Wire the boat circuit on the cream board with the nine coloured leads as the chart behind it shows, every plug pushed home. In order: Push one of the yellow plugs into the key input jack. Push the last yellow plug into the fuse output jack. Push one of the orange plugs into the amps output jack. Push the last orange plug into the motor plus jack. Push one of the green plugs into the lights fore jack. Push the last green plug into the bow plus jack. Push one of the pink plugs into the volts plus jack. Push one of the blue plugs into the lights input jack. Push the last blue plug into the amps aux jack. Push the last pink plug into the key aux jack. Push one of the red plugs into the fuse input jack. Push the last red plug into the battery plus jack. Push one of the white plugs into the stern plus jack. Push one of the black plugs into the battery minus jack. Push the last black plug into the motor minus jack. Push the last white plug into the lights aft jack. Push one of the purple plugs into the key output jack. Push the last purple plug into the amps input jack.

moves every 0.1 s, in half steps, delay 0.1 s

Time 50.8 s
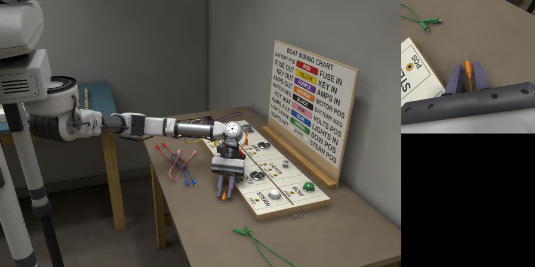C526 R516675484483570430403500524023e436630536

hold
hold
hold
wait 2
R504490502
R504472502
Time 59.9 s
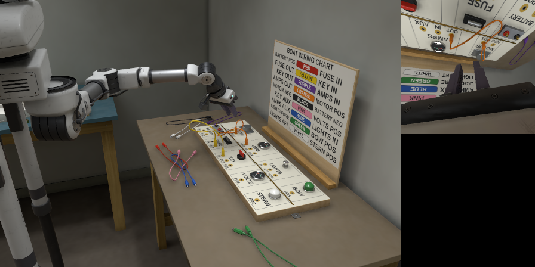C526 R532637572547582533429513569023e413593551

R558502393465506485500
R560500380459506485500
R562496366452504484500
R563490355448502484500
R560482342442500486500
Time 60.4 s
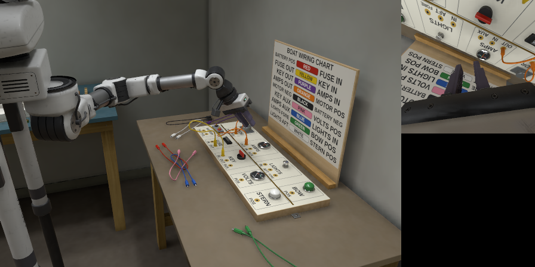C526 R547637543559581502436545562023e421601549

R556474336439500489500e537414496
R551468329434498490500
R544454333429492495500
R542454323422490500500
R540444333422488505500
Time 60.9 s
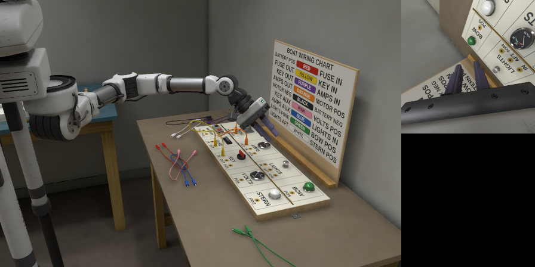C526 R560629501565566462439575524023e432596546

R534440337420486510500e550418479
R530434344417482516500e551354473
R532434364418476523500e554382466
R531446371417476529500e552472465
R534446383417474534500e552486465
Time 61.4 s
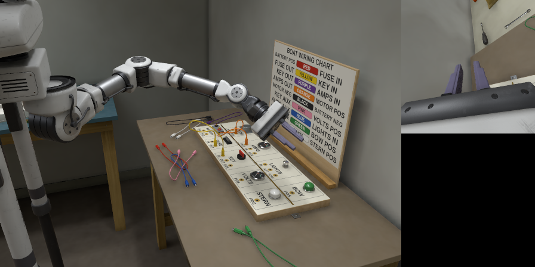C526 R568614462567537435430561463023e446581539

R529456392419470539500e554486461
R529472403423466545500
R533488418428464550500
R539506437430458553500e551486453
R543524456437452554500e551486449
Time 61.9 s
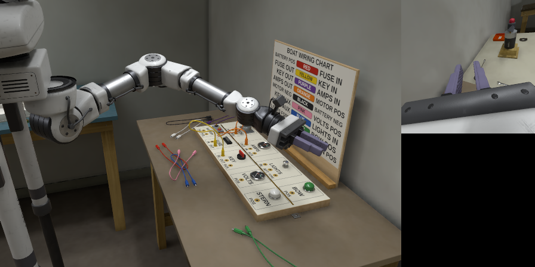C526 R576606437575520437437494423023e459577529

R548542479445444556500e551484445
R549558499452436555500e548482441
R540572515461430554500e547482438
R524584525468426553500e544482437
R506586534475424552500e541480433
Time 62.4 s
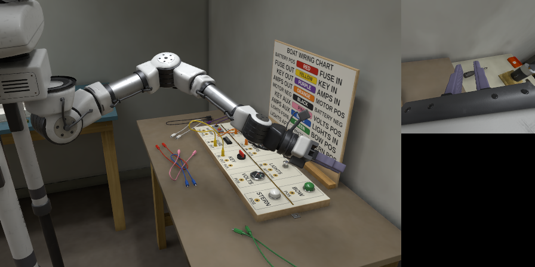C526 R587620435588537470498441419023e471573516

R486586538483424550500e537480431
R469580543491424547500e534478430
R452568544496424545500e532480429
R438556541503426541500e526482431
R427540536508430539500e523484433
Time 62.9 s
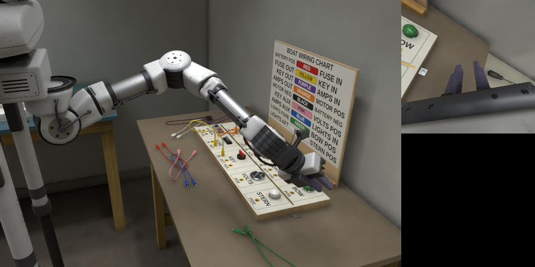C526 R580639445570569519567446449023e480569499

R419526530511436536500e519484436
R415510519512440535500e516484439
R411500511514446531500e512484442
R412492502515450529500e511488445
R415484497516456527500e509490449
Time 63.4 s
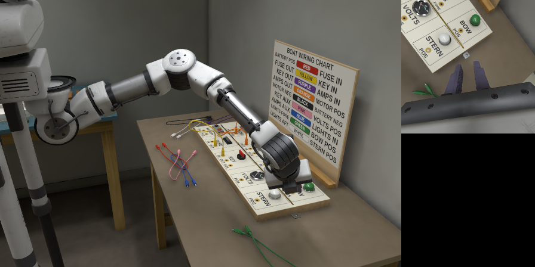C526 R559643450529580553596473489023e485565484

R422476492517462526500e507492452
R428472488515466525500e505494456
R436472485514470522500e503494461
R445472485511476519500e502494468
R453474487511480514500e500492473
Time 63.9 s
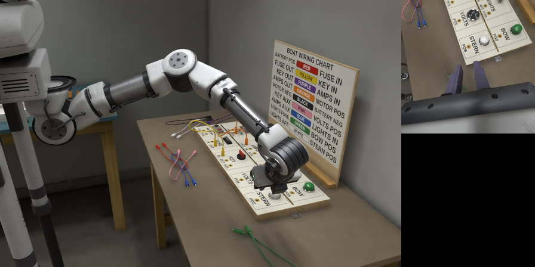C526 R541637448495574567598492517023e486562473

R461476488509484513500e500494478
R469482490508488511500e501496480
R479486492505492507500
R488492497503496504500
R496496498501498503500
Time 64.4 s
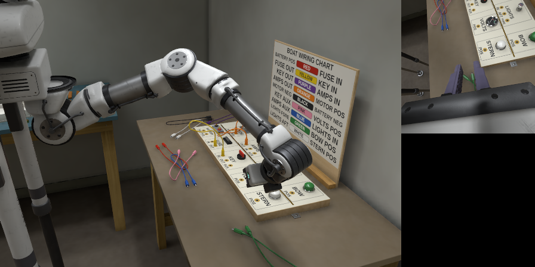C526 R533632445481569570596499527023e487561468

hold
hold
hold
R500508500
R500518500
R500536500
